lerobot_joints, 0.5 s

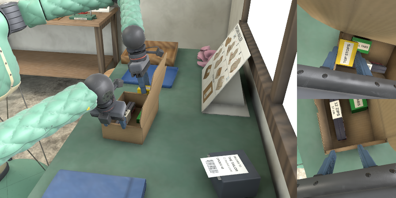R joints 72 50 -72 112 94 -74 -32, 733 -128 79, 1 45 -89, 100 -1 0, 54. L joints 102 36 -104 108 85 -77 72, 783 90 114, 20 0 -98, 0 -100 0, 41. Torso joints 543. Base. Camera 1055 -878 650, -22 83 -51, 97 25 -1
{"right_j1.pos": 72.4, "right_j2.pos": 50.0, "right_j3.pos": -72.1, "right_j4.pos": 111.6, "right_j5.pos": 94.0, "right_j6.pos": -74.2, "right_j7.pos": -31.6, "right_grip.pos": 49, "left_j1.pos": 102.3, "left_j2.pos": 36.4, "left_j3.pos": -103.6, "left_j4.pos": 107.9, "left_j5.pos": 85.3, "left_j6.pos": -77.2, "left_j7.pos": 71.9, "left_grip.pos": 37, "t1.pos": 542.8, "forward.pos": 0.0, "left.pos": 0.0, "turn_left.pos": 0.0}

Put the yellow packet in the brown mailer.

{"right_j1.pos": 72.5, "right_j2.pos": 49.6, "right_j3.pos": -72.5, "right_j4.pos": 111.5, "right_j5.pos": 93.3, "right_j6.pos": -74.5, "right_j7.pos": -31.0, "right_grip.pos": 49, "left_j1.pos": 98.7, "left_j2.pos": 30.5, "left_j3.pos": -104.7, "left_j4.pos": 104.7, "left_j5.pos": 82.2, "left_j6.pos": -75.0, "left_j7.pos": 75.2, "left_grip.pos": 35, "t1.pos": 538.4, "forward.pos": 0.0, "left.pos": 0.0, "turn_left.pos": 0.0}
